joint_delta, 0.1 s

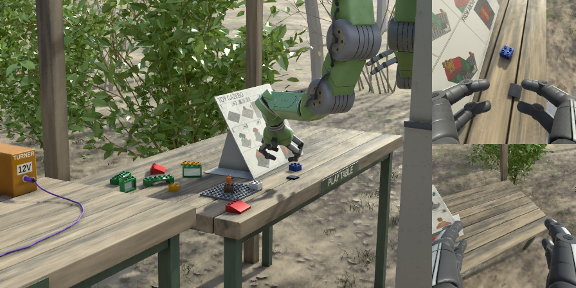R joints 77 -11 41 91 77 -105 75, 354 -619 339, 77 -26 -58, -31 -95 1, 126, tips 18 -74 147, 18 74 147, -18 74 147, -18 -74 147. L joints -24 -13 31 67 52 -71 51, 448 -94 76, 19 -60 -78, -95 -30 -1, 45, tips 18 33 135, 18 -28 130, -18 -27 130, -18 28 130. Torso joints 782. Base. Camera -768 1722 585, 62 -75 -21, -77 -64 0

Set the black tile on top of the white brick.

Ri500500500m500500500r500500500 L483546484457548457435496t500497497i500502500m500501500r500498500
